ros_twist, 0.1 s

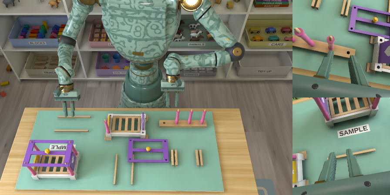R 509 -279 150, 57 9 -82, 15 -99 -1, 23. L 375 207 145, 55 7 -83, 15 -99 1, 33. Base. Camera 1188 224 1273, -59 -11 -80, -15 99 -2

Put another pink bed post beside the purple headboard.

right_twist: {linear: {x: 0.000, y: 0.000, z: 0.000}, angular: {x: 0.00, y: 0.00, z: 0.00}}
right_gripper: {position: 0.023}
left_twist: {linear: {x: 0.014, y: 0.067, z: -0.063}, angular: {x: 0.00, y: 0.00, z: 0.00}}
left_gripper: {position: 0.033}
cmd_vel: {linear: {x: 0.000, y: 0.000}, angular: {z: 0.00}}
